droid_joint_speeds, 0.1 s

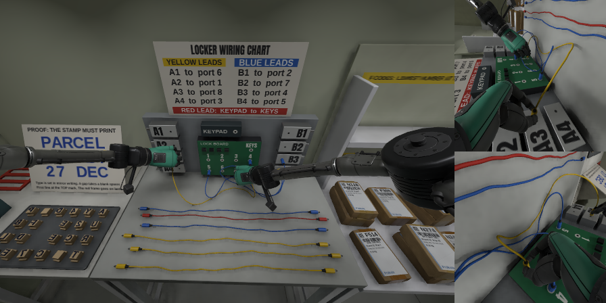R joints 88 21 -129 74 22 -19 7, 635 -90 53, 78 -29 -56, 8 92 -37, 2, tips 14 33 124, 16 57 126, 6 44 68, -10 41 61, -22 40 55. L joints 98 43 -133 74 25 20 6, 641 210 129, 75 -3 -66, 4 100 0, 1, tips 13 -34 125, 16 -56 126, 7 -44 68, -10 -41 60, -22 -40 55. Torso joints 321. Base. Head 0 36. Camera 111 0 608, 78 0 -63, 0 -100 0

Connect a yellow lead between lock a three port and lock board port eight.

[0.00, -0.05, -0.03, -0.10, 0.06, 0.06, -0.02, 1.00, 0.001, 0.015, -0.005, 0.005, -0.011, -0.005, 0.000, 0.000, -0.011, -0.005, -0.004, -0.011, 0.000, 0.000, 0.000, -0.01, -0.05, -0.01, -0.09, 0.00, 0.04, 0.03, 1.00, 0.000, 0.015, 0.005, -0.003, -0.011, 0.007, 0.000, 0.000, 0.000, 0.000, 0.000, 0.000, 0.000, 0.000, 0.000, 0.000, 0.000, 0.000, 0.00, 0.00, 0.00]
